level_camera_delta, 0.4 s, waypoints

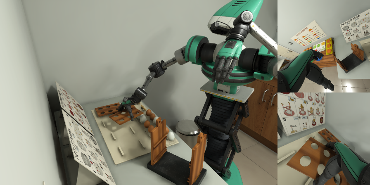R -118 738 1154, -13 99 -7, -66 -4 75, 96, tips 15 -20 119, 21 114 119, 4 113 122, -12 114 118, -28 104 102. L 317 318 774, 0 100 0, 67 0 75, 96, tips 15 12 123, 21 -106 124, 4 -106 125, -13 -107 122, -28 -104 102. Base. Camera 829, -2 44 90, 100 4 0

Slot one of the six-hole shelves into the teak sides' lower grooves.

R571496458501465499500t496523506i500482505m501489502r500491504l499501500 L500499501500500500500 B500500500
